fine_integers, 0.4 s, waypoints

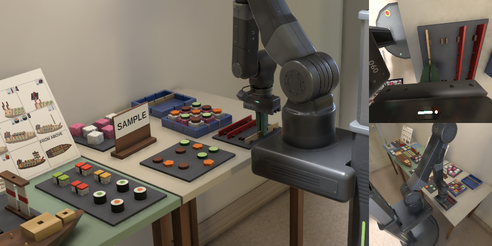R 288 -99 25, 0 0 -100, 100 -2 0, 3. Base. Camera -763 1358 800, 64 -67 -38, -74 -67 -6
28777,-9937,2488,-22453,-21907,-10,280,0,0,0

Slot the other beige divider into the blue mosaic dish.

29039,-9966,5169,-22452,-21898,-3,0,5,6,-3
